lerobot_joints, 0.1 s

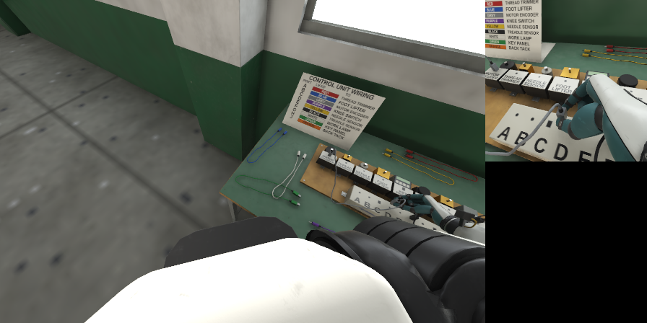R joints -59 63 55 31 46 98, 131 -686 112, 48 45 -75, 69 -72 1, 3, tips 15 35 125, 15 60 126, 7 45 62, -10 44 56, -22 42 51. Torso joints 433. Base. Head -12 57. Camera 56 -22 762, 53 -11 -84, -21 -98 0
{"j1.pos": -58.5, "j2.pos": 62.8, "j3.pos": 54.6, "j4.pos": 30.7, "j5.pos": 45.8, "j6.pos": 98.0, "grip.pos": 3, "thumb_x.pos": 14.7, "thumb_y.pos": 34.5, "thumb_z.pos": 124.6, "index_x.pos": 15.4, "index_y.pos": 60.5, "index_z.pos": 125.8, "middle_x.pos": 6.8, "middle_y.pos": 44.8, "middle_z.pos": 62.4, "ring_x.pos": -9.9, "ring_y.pos": 43.5, "ring_z.pos": 55.6, "little_x.pos": -22.0, "little_y.pos": 42.3, "little_z.pos": 50.9, "t1.pos": 433.1, "forward.pos": 0.0, "left.pos": 0.0, "turn_left.pos": 0.0, "pan.pos": -12.3, "tilt.pos": 57.4}

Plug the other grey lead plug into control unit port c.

{"j1.pos": -58.0, "j2.pos": 61.7, "j3.pos": 53.5, "j4.pos": 28.1, "j5.pos": 45.4, "j6.pos": 99.2, "grip.pos": 0, "thumb_x.pos": 15.9, "thumb_y.pos": 45.4, "thumb_z.pos": 121.4, "index_x.pos": 17.1, "index_y.pos": 48.4, "index_z.pos": 121.9, "middle_x.pos": 6.8, "middle_y.pos": 44.9, "middle_z.pos": 62.4, "ring_x.pos": -10.0, "ring_y.pos": 43.7, "ring_z.pos": 55.4, "little_x.pos": -21.6, "little_y.pos": 42.4, "little_z.pos": 51.0, "t1.pos": 433.1, "forward.pos": -0.2, "left.pos": 0.0, "turn_left.pos": 0.0, "pan.pos": -12.3, "tilt.pos": 57.4}
